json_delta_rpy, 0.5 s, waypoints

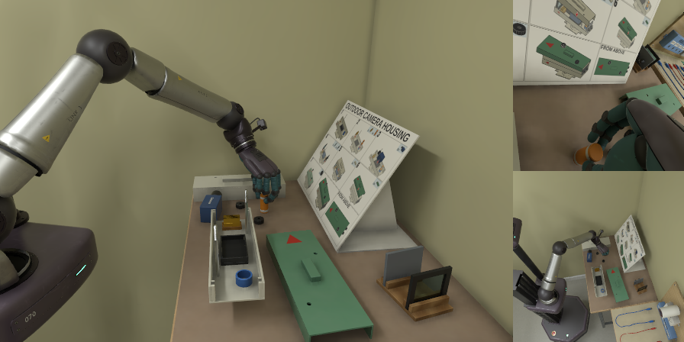R 434 477 47, 0 1 -100, 87 -50 0, 19, tips 15 22 124, 24 59 125, 7 55 125, -10 40 66, -21 39 59. Base. Camera 577 -389 455, -18 92 -35, 98 19 0

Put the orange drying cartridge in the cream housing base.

{"arm": {"position": {"x": 12.3, "y": -43.0, "z": 49.4}, "rotation": {"roll": -0.1, "pitch": 0.1, "yaw": -6.7}, "grip": 0.16, "thumb": {"thumb_x": 0.0, "thumb_y": 2.3, "thumb_z": -0.1}, "index": {"index_x": -0.3, "index_y": -6.3, "index_z": 0.3}, "middle": {"middle_x": 0.0, "middle_y": 1.6, "middle_z": -0.1}, "ring": {"ring_x": 0.0, "ring_y": 0.0, "ring_z": -0.2}, "little": {"little_x": 0.2, "little_y": 0.0, "little_z": 0.0}}}
